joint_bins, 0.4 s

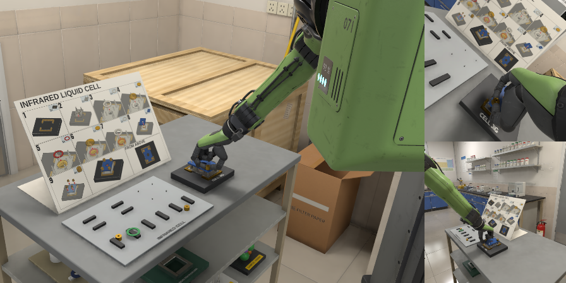R joints -47 62 63 7 85, 181 -647 46, 0 0 -100, 87 -50 0, 2, tips 15 34 106, 22 58 108, 7 44 69, -10 42 62. Torso joints 903. Base. Camera 321 457 658, -12 -90 -42, -99 10 7

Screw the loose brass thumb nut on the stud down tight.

128 128 128 128 128 9 128 122 130 126 135 130 128 128 128 128 128 128 128 128 128 128
